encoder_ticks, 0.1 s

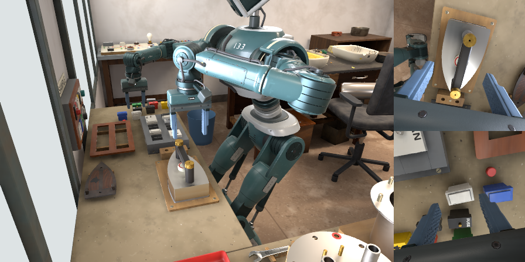R joints 71 59 -74 106 -100 92 -42, 448 -287 71, 1 -1 -100, 100 -5 2, 58. L joints 100 66 -86 114 99 -100 -48, 399 297 195, 0 0 -100, 99 -11 0, 75. Torso joints 347. Base. Camera 649 979 560, -33 -83 -45, -93 37 0
2858,2717,1206,3250,907,3096,1570,58,3188,2803,1064,3348,3173,910,1505,75,347,0,0,2048

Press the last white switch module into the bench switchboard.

2858,2716,1205,3251,905,3095,1573,58,3187,2803,1064,3348,3173,910,1505,75,347,0,0,2048
